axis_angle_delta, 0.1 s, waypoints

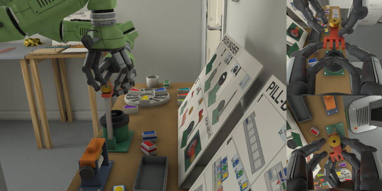R 433 -42 980, 0 0 -100, -97 24 0, 37, tips 18 -26 146, 18 27 146, -18 26 147, -18 -26 146. L 428 20 946, -1 -87 -50, -100 1 -1, 43, tips 18 28 147, 18 -30 146, -18 -7 140, -18 6 140. Base. Camera 611 -721 1197, -13 93 -34, 99 12 -5

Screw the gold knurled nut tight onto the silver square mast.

right position: -1.6 -0.4 0.0; rotation: 0.00 0.00 1.00 51.5; gripper: 3.6; thumb: 0.0 0.1 0.0; index: 0.0 0.1 0.0; middle: 0.0 -0.1 0.0; ring: 0.0 0.1 0.0
left position: 0.0 0.0 0.0; gripper: 2.9; thumb: 0.0 -1.9 -0.6; index: 0.2 3.0 -1.0; middle: 0.0 0.3 -0.1; ring: 0.0 -0.3 -0.1
base: -0.1 0.0 0.0
